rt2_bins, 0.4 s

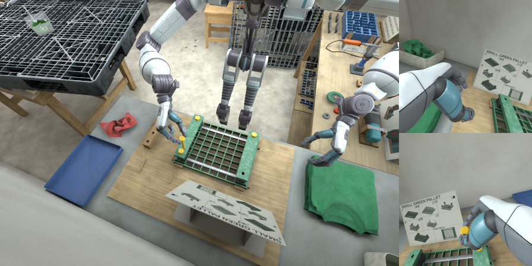R 683 -125 1020, 19 71 -67, 96 -27 -1, 11, tips 21 36 153, 24 78 155, 9 55 79. L 543 414 991, 32 -63 -71, -89 -46 1, 60, tips 21 -18 153, 30 -98 155, 6 -99 155. Base. Camera 1027 136 1726, -48 -23 -85, -37 93 -5

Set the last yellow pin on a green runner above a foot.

0 130 205 131 128 128 128 255 128 128 128 128 128 128 128 128 128 128 128 128 128 128 128 125 128 128 128 128 128 128 128 128 128 128 128 128
